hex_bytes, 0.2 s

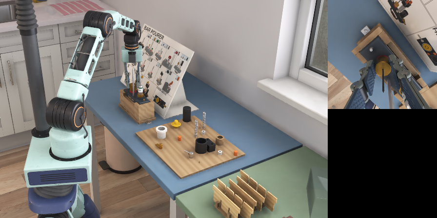R -144 871 1864, 0 100 1, 100 0 10, 29. Base. Camera 1001, 0 48 88, 100 -1 0

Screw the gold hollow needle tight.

7FD809800804802A3BB75800800800
